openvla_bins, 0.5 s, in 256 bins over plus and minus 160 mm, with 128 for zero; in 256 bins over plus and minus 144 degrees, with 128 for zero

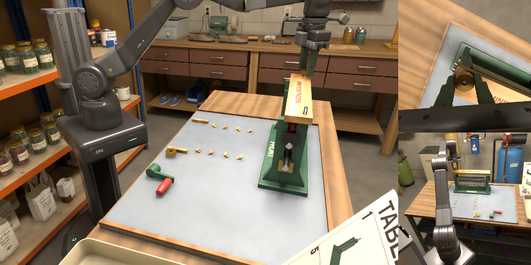R 331 -193 844, 2 88 47, 20 46 -86, 32. Base. Camera 468, -1 -88 -47

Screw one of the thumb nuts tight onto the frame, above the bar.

128 127 127 128 123 125 109 128 128 128
